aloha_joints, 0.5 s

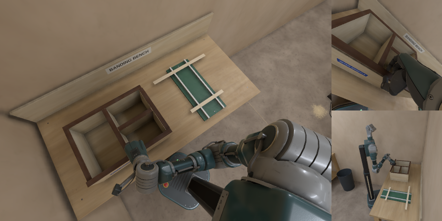R joints -2 3 -42 120 -34 -99 59, 382 -7 953, 0 0 -100, 88 -47 -1, 7, tips 18 30 107, 18 62 108, 7 44 67, -10 42 59, -21 41 54. Torso joints 867. Base. Camera 275 -32 1645, 12 -30 -95, -88 -48 4
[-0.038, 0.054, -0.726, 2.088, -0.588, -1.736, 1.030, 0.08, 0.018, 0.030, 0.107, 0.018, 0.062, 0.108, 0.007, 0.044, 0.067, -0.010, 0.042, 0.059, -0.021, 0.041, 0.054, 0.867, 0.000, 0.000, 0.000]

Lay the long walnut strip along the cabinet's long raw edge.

[-0.051, 0.061, -0.726, 2.059, -0.588, -1.699, 1.053, 0.00, 0.018, 0.033, 0.105, 0.019, 0.058, 0.107, 0.007, 0.044, 0.067, -0.010, 0.041, 0.060, -0.021, 0.041, 0.054, 0.867, 0.000, 0.000, 0.000]
